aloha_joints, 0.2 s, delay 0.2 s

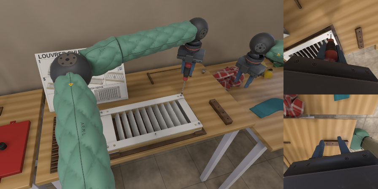R joints 108 77 -100 116 -83 95 117, 642 -477 162, 0 0 -100, -97 -23 0, 44. L joints 103 7 -91 86 103 -91 -139, 738 -216 215, 0 0 -100, -62 -79 0, 29. Torso joints 598. Base. Camera 139 193 736, 68 -21 -70, -29 -96 1
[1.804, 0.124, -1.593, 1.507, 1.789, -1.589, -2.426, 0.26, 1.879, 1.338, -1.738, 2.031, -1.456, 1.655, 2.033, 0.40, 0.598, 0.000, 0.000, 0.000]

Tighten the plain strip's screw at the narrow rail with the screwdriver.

[1.842, 0.119, -1.640, 1.504, 1.832, -1.554, -1.634, 0.00, 1.879, 1.337, -1.738, 2.030, -1.455, 1.656, 2.033, 0.40, 0.597, 0.000, 0.000, 0.000]
